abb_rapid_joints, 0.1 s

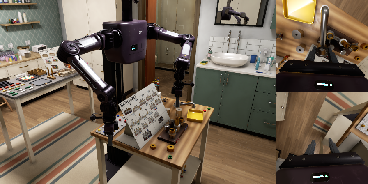R joints 81 85 -123 99 -49 -7 61, 325 -470 111, 0 0 -100, -66 75 0, 45. L joints 79 21 -104 90 -72 -10 8, 441 56 167, -1 0 -100, 48 -88 0, 39. Torso joints 922. Base. Camera 1047 -1119 814, -58 71 -40, 78 63 -1
T_ROB_R: MoveAbsJ [81.1,84.7,-122.7,98.7,-48.6,-6.8,60.5], vmax, fine, tool0;
T_ROB_R: g_MoveTo 44.8;
T_ROB_L: MoveAbsJ [78.7,21.1,-104.0,90.4,-71.9,-10.4,7.7], vmax, fine, tool0;
T_ROB_L: g_MoveTo 39.3;
Set_torso [921.9];
Set_base [0.0,0.0,0.0];

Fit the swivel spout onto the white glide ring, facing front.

T_ROB_R: MoveAbsJ [81.2,84.8,-122.7,98.9,-48.7,-6.9,60.5], vmax, fine, tool0;
T_ROB_L: MoveAbsJ [81.3,11.4,-104.4,80.1,-72.7,-5.8,-4.9], vmax, fine, tool0;
T_ROB_L: g_MoveTo 29.4;
